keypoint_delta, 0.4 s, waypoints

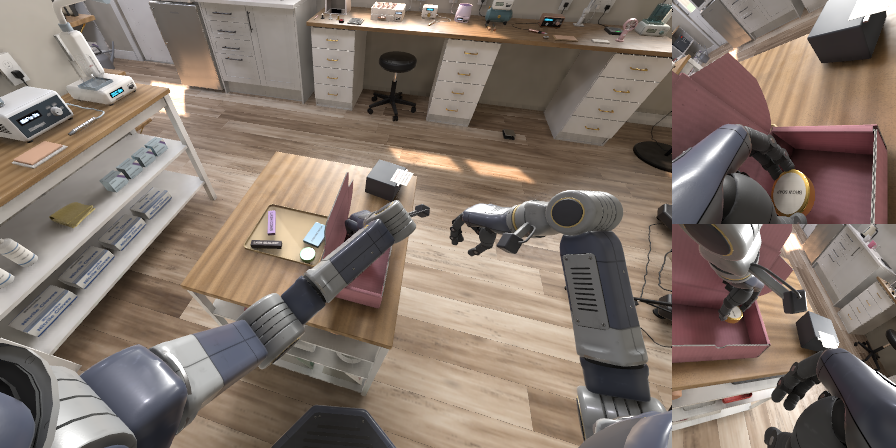R 293 507 362, 0 100 0, -52 0 86, 24, tips 15 27 124, 24 66 126, 6 67 125, -10 40 66, -21 39 60. L 80 620 460, 0 100 0, 41 0 -91, 40, tips 14 -18 124, 24 -73 125, 7 -73 125, -10 -43 56, -22 -42 51. Base. Head 4 50. Camera 1510, 0 77 64, 100 0 0

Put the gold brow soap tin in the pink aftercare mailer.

R500500500502500496498500504t500500500i500500500m500500500r500500499l500500500 L501555500494500512506500485t501484497i499508499m500508498r500500500l500500500 B500500500 E499500
